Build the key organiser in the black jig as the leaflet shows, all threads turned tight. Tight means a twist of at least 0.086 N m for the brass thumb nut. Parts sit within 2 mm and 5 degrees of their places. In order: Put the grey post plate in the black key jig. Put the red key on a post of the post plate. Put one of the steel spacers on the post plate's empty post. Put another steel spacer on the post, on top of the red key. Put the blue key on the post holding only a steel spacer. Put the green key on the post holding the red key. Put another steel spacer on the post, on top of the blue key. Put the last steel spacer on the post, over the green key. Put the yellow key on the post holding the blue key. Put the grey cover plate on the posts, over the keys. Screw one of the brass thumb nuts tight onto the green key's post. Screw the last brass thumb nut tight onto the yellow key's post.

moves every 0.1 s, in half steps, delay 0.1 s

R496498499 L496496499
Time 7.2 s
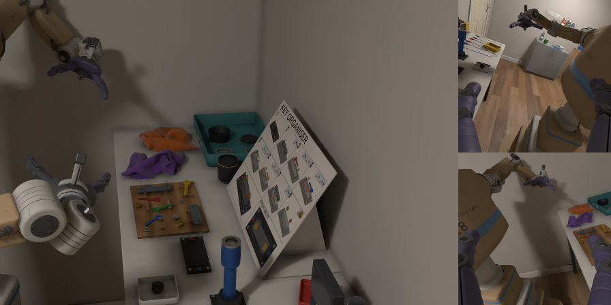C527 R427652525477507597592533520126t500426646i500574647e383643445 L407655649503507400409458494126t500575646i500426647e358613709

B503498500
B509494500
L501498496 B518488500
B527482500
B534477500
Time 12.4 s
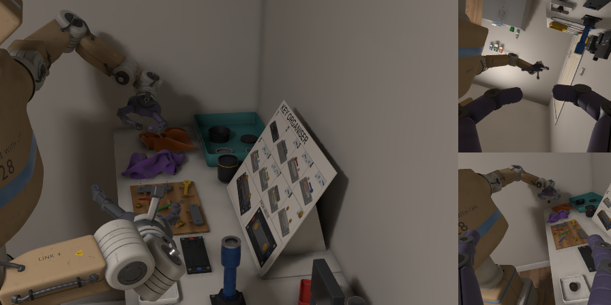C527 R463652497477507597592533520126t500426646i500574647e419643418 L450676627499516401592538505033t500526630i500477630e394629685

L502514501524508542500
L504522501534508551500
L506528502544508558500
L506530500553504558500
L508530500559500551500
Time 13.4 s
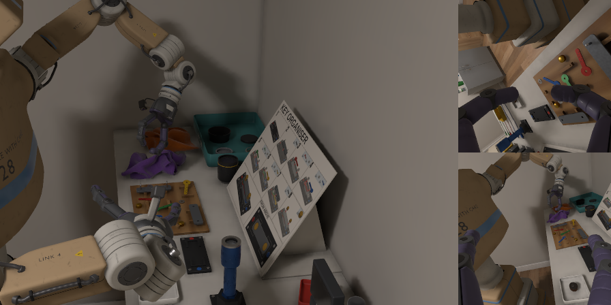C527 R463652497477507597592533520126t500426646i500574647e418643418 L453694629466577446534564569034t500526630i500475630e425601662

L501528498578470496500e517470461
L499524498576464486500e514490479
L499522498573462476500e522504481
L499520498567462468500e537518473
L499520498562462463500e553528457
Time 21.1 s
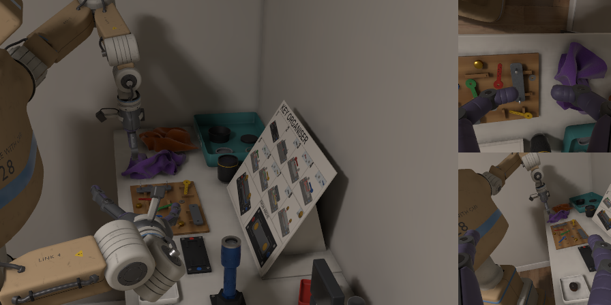C527 R463652497477507597592533520126t500426646i500574647e419643418 L442700639501599514477487597034t500526630i500475630e417607671

hold
L499496498
hold
L498498499
hold
L501500498502500499500t500498500i500501500
L510504492509500496500t500496499i500505499
L526512482518500495500t500499500i500501500
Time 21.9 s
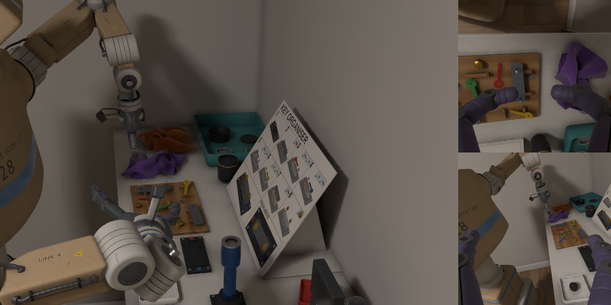C527 R463652497477507597592533520126t500426646i500574647e419643418 L443700639502599515477486596033t500525630i500475630e421606668

L545524471527500491500
L551536466530500490500
L537548473524502490500
L519550484514502494500
L505544495
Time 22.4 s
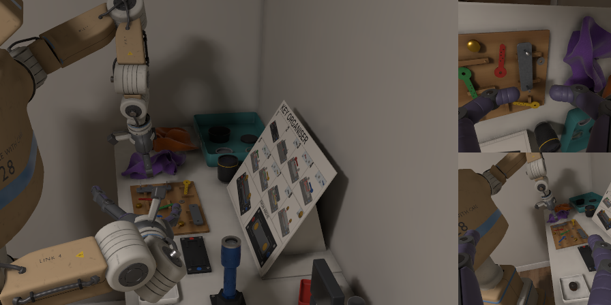C527 R464652497477507597592533520126t500426646i500574647e419643418 L454710632509592537476466591031t500524630i500476630e444610643

L499532502501500498500
L497522503e508514492
L498510501
hold
hold
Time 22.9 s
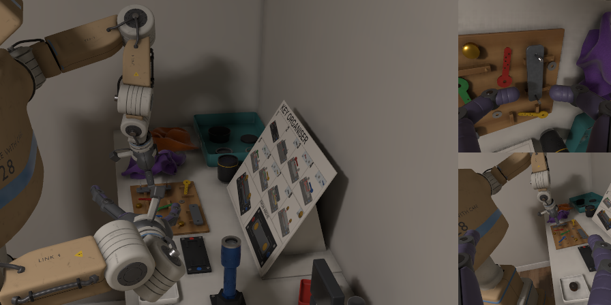C527 R463652497477507597592533520126t500426646i500574647e418643418 L454717632510592538476465590031t500524630i500476630e446614640

L498498501
hold
hold
L498502506489500503500
L501506511476500506500e460514585
L503512518462500508500e431534622
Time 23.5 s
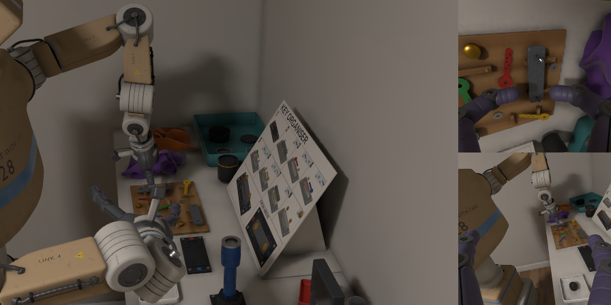C527 R463652497477507597592533520126t500426646i500574647e419643418 L455718633507595530476472593031t500524630i500476630e442615649

L502518521456500511500e417550622
L502518521460500510500e425552593
L502516515469500506500e448542554
L500518506482500503500e471534529
L500518500e496524505
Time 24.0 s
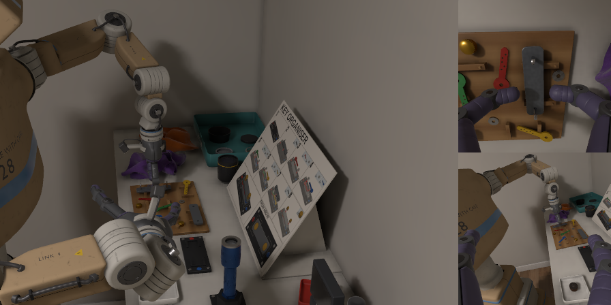C527 R463652497477507597592533520126t500426646i500574647e419643418 L456724636500600500477500597031t500524630i500476630e425626671

L498514499e505518497
L498508499e505514495
L496504501
hold
hold
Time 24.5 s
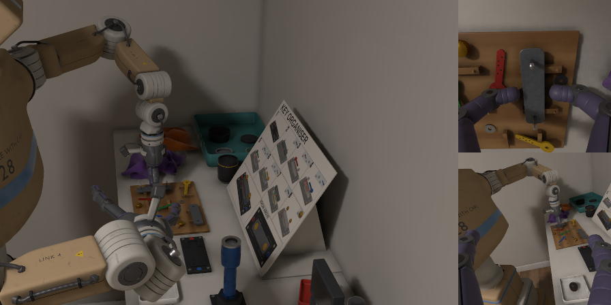C527 R463652497477507597592533520126t500426646i500574647e419643418 L455727637500600500477500597031t500524630i500476630e425629671

hold
Lt500496500i500505500
hold
hold
Lt500497500i500505500
Li500505500
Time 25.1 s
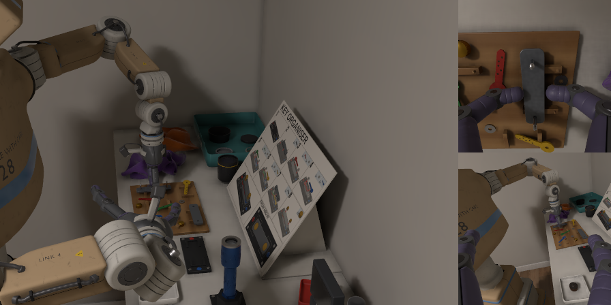C527 R463652497477507597592533520126t500426646i500574647e419643418 L455727637500600500477500597022t500520630i500481630e425629671

Lt500497500i500505500
Lt500501500i500501500
L498498499t500499498i500503498
Lt500498498i500504497
Lt500496499i500505498
hold
Lt500496499i500505498
Li500506498
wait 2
L498490499
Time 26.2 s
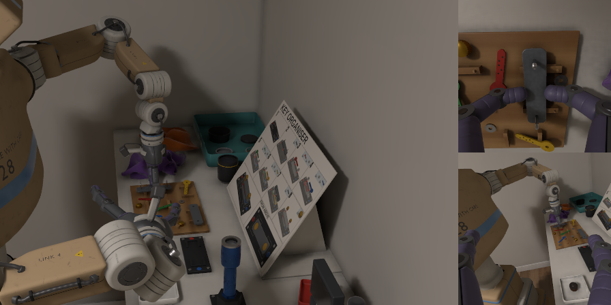C527 R463652497477507597592533520126t500426646i500574647e419643418 L456726636500600500477500597018t500519630i500484630e425629671

L501482496500504500500
L508472479500512500500
L515468461500524500500
L526478435500542500500
L536490413500558500500
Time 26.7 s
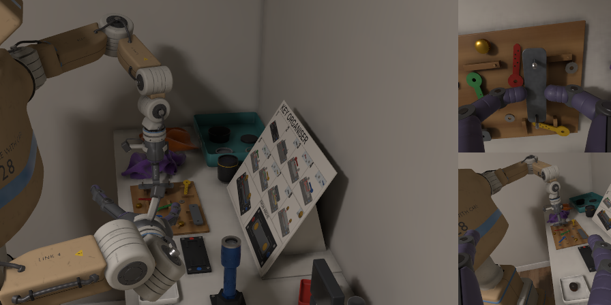C527 R463652497477507597592533520126t500426646i500574647e419643418 L459721628500600500496500600018t500519630i500484631e431626666

L543496398500566500500
L543496396500566500500e568488403
L544496394500568500500e561488399
L544496394499570498500e550494391
L544496392498570499500
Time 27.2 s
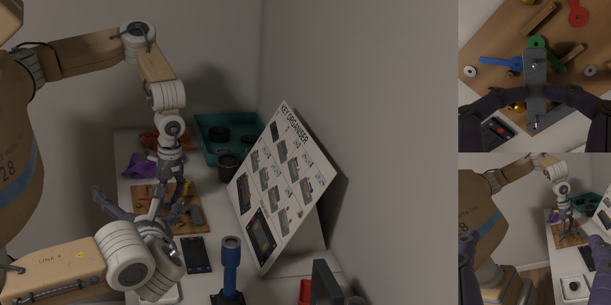C527 R463652497477507597592533520126t500426646i500574647e419643418 L472721600500600500557500582018t500519630i500484631e448623640

L543498396500568500500
L546496394499570498500
L543498398499570498500
L536502414498558499500
L529506431498546499500
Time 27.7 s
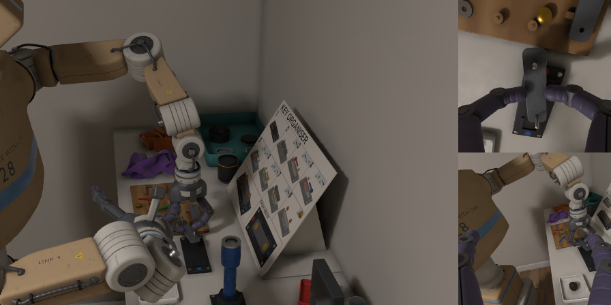C527 R463652496477507597592533520126t500426646i500574647e418644418 L484721572499600500594501534018t500519630i500484631e453624610

L518516455499532498500
L508522479499516498500
L502520494
L499512502
L497504503
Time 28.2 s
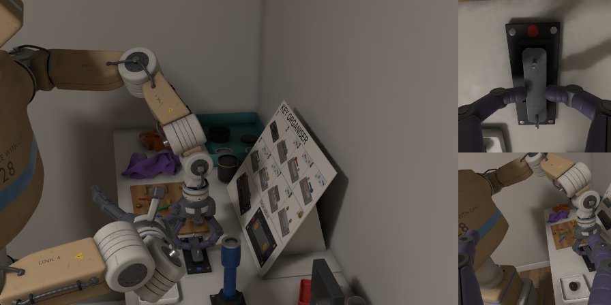C527 R463652497477507597592533520126t500426646i500574647e418644418 L487726565500600499598500519018t500519630i500484631e453629601

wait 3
L497498503
hold
L496498505
hold
L496496505
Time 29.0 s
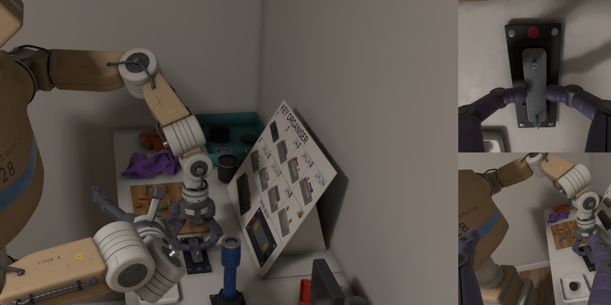C527 R463652497477507597592533520126t500426646i500574647e418644418 L487726565500600499598500519018t500519630i500484631e453629601

hold
L497498503
hold
L496500501
L496502499502502501500
L498504499
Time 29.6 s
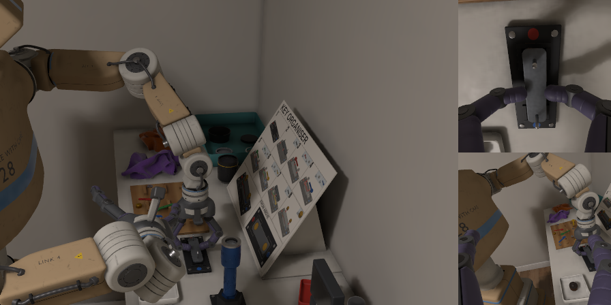C527 R463652497477507597592533520126t500426646i500574647e418644418 L487727565500600500598500519018t500519630i500484631e453629600

L498504501
L496502501
L497502503
hold
L498498501
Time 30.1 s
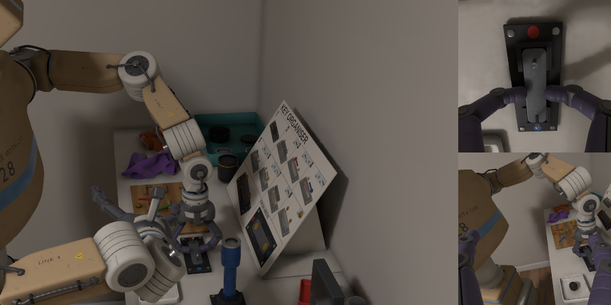C527 R463652497477507597592533520126t500426646i500574647e418644418 L487728565500600500598500518018t500519630i500484631e453630600

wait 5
Li500506497
Lt500498499i500503498
Lt500501500i500499500
Lt500503500i500497500
Lt500504500i500496500
L497496503t500502500i500496500
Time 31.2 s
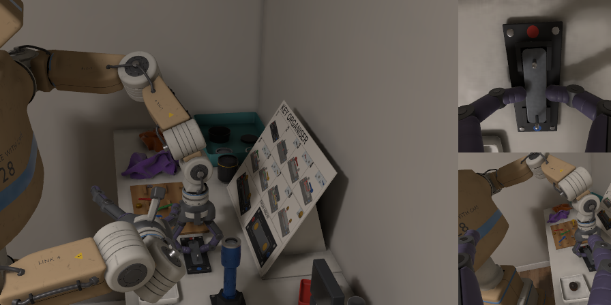C527 R463652497477507597592533520126t500426646i500574647e418644418 L487728565500600500598500518023t500521630i500482630e453630600

hold
Lt500499500
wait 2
Lt500498500i500501500
L497490503i500502499
L497478503t500497499i500505498
